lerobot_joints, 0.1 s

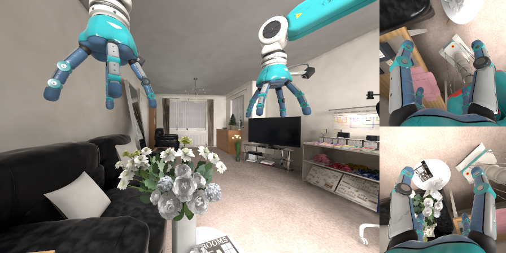R joints 13 137 -8 113 -45 79 104, 315 -451 1129, 0 0 -100, 0 100 0, 126, tips 0 -73 123, 72 0 123, 0 72 123, -72 0 123. L joints 115 17 -69 67 -71 100 -12, 414 -65 1141, 0 0 -100, 0 -100 0, 126, tips 0 73 123, 73 0 123, 0 -73 123, -73 0 123. Torso joints 433. Base. Head -34 1. Camera 151 -52 1097, 82 -57 -2, -57 -82 0
{"right_j1.pos": 13.1, "right_j2.pos": 136.9, "right_j3.pos": -8.0, "right_j4.pos": 112.9, "right_j5.pos": -44.7, "right_j6.pos": 78.8, "right_j7.pos": 103.9, "right_grip.pos": 100, "right_thumb_x.pos": 0.0, "right_thumb_y.pos": -72.6, "right_thumb_z.pos": 123.2, "right_index_x.pos": 72.4, "right_index_y.pos": 0.0, "right_index_z.pos": 123.3, "right_middle_x.pos": 0.0, "right_middle_y.pos": 72.4, "right_middle_z.pos": 123.3, "right_ring_x.pos": -72.4, "right_ring_y.pos": 0.0, "right_ring_z.pos": 123.3, "left_j1.pos": 114.6, "left_j2.pos": 16.7, "left_j3.pos": -68.7, "left_j4.pos": 67.3, "left_j5.pos": -70.6, "left_j6.pos": 100.5, "left_j7.pos": -12.3, "left_grip.pos": 100, "left_thumb_x.pos": 0.0, "left_thumb_y.pos": 72.7, "left_thumb_z.pos": 123.1, "left_index_x.pos": 72.8, "left_index_y.pos": 0.0, "left_index_z.pos": 123.1, "left_middle_x.pos": 0.0, "left_middle_y.pos": -72.8, "left_middle_z.pos": 123.1, "left_ring_x.pos": -72.8, "left_ring_y.pos": 0.0, "left_ring_z.pos": 123.1, "t1.pos": 432.8, "forward.pos": 0.0, "left.pos": 0.0, "turn_left.pos": 0.0, "pan.pos": -34.5, "tilt.pos": 1.0}

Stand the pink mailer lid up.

{"right_j1.pos": 13.0, "right_j2.pos": 136.8, "right_j3.pos": -7.9, "right_j4.pos": 112.8, "right_j5.pos": -44.7, "right_j6.pos": 78.8, "right_j7.pos": 103.9, "right_grip.pos": 100, "right_thumb_x.pos": 0.0, "right_thumb_y.pos": -72.5, "right_thumb_z.pos": 123.2, "right_index_x.pos": 72.3, "right_index_y.pos": 0.0, "right_index_z.pos": 123.3, "right_middle_x.pos": 0.0, "right_middle_y.pos": 72.3, "right_middle_z.pos": 123.3, "right_ring_x.pos": -72.3, "right_ring_y.pos": 0.0, "right_ring_z.pos": 123.3, "left_j1.pos": 114.5, "left_j2.pos": 16.8, "left_j3.pos": -68.7, "left_j4.pos": 67.5, "left_j5.pos": -70.6, "left_j6.pos": 100.5, "left_j7.pos": -12.3, "left_grip.pos": 100, "left_thumb_x.pos": 0.0, "left_thumb_y.pos": 72.7, "left_thumb_z.pos": 123.1, "left_index_x.pos": 72.8, "left_index_y.pos": 0.0, "left_index_z.pos": 123.1, "left_middle_x.pos": 0.0, "left_middle_y.pos": -72.8, "left_middle_z.pos": 123.1, "left_ring_x.pos": -72.8, "left_ring_y.pos": 0.0, "left_ring_z.pos": 123.1, "t1.pos": 432.8, "forward.pos": -1.8, "left.pos": -1.9, "turn_left.pos": 2.5, "pan.pos": -34.5, "tilt.pos": 1.0}
